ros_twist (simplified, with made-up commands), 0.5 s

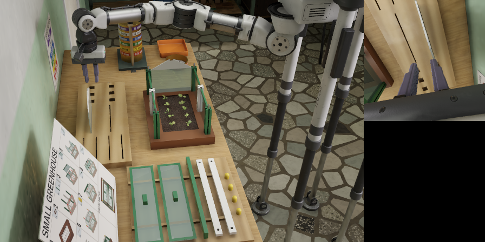R 919 -43 186, 0 0 -100, 99 -11 0, 24. Base. Camera 830 1316 1013, -14 -78 -61, -99 17 1

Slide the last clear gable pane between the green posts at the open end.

twist: {linear: {x: 0.026, y: 0.009, z: -0.003}, angular: {x: 0.00, y: -0.01, z: 0.13}}
gripper: {position: 0.024}
cmd_vel: {linear: {x: 0.000, y: 0.000}, angular: {z: 0.000}}
